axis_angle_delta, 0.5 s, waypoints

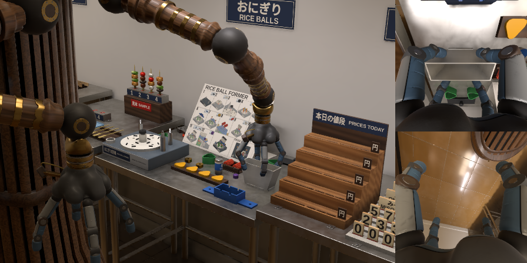R 301 -445 240, 0 0 -100, 77 64 0, 195, tips 0 -110 179, 109 0 179, 0 109 179, -109 0 179. L 552 470 84, 0 0 -100, -94 -35 0, 99, tips 0 60 179, 59 1 179, 0 -58 178, -59 -1 179. Base. Camera 875 -1433 883, -27 90 -33, 96 29 1

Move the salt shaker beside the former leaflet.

right position: 0.0 0.0 0.0; thumb: 0.0 0.0 0.0; middle: 0.0 0.0 0.0; ring: 0.0 0.0 0.0
left position: -0.1 0.0 1.9; gripper: 8.6; thumb: 0.0 -1.0 0.0; index: -0.9 0.0 0.0; middle: 0.0 0.8 0.0; ring: 0.9 0.0 0.0
base: 0.0 0.0 0.0
